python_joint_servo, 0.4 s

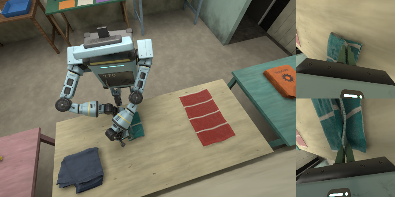R joints 80 27 -107 111 -117 40 -99, 316 28 849, -3 55 -84, 15 -82 -55, 7. L joints 74 -15 -76 30 40 -105 54, 508 58 853, -9 54 -83, 14 -82 -55, 5. Torso joints 502. Base. Camera 838 208 2000, -50 2 -86, 11 99 -4
right.servo_j([1.400, 0.469, -1.871, 1.939, -2.038, 0.700, -1.722])
right.gripper.move(0.007)
left.servo_j([1.298, -0.266, -1.331, 0.515, 0.699, -1.830, 0.948])
left.gripper.move(0.005)
torso.move(0.502)
base.move(0.000, 0.000, 0.000)

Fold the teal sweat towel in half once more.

right.servo_j([1.417, 0.479, -1.883, 1.953, -2.054, 0.745, -1.708])
right.gripper.move(0.006)
left.servo_j([1.291, -0.251, -1.305, 0.559, 0.707, -1.804, 0.969])
left.gripper.move(0.000)
